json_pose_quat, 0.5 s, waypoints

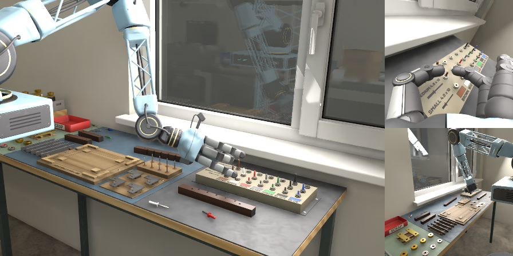R 602 -407 76, 50 -80 -34, -79 -58 21, 14, tips 0 -21 158, 30 113 167, 0 17 160, -30 113 166. Camera -449 -945 509, 80 53 -27, 55 -83 2
{"arm": {"position": [0.602, -0.407, 0.076], "rotation": [0.335, 0.755, -0.313, 0.468], "gripper": 0.014, "thumb": [0.000, -0.021, 0.158], "index": [0.030, 0.113, 0.167], "middle": [0.000, 0.017, 0.160], "ring": [-0.030, 0.113, 0.166]}}

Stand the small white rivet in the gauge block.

{"arm": {"position": [0.602, -0.406, 0.081], "rotation": [0.339, 0.751, -0.312, 0.473], "gripper": 0.015, "thumb": [0.000, -0.020, 0.158], "index": [0.030, 0.125, 0.157], "ring": [-0.030, 0.126, 0.156]}}
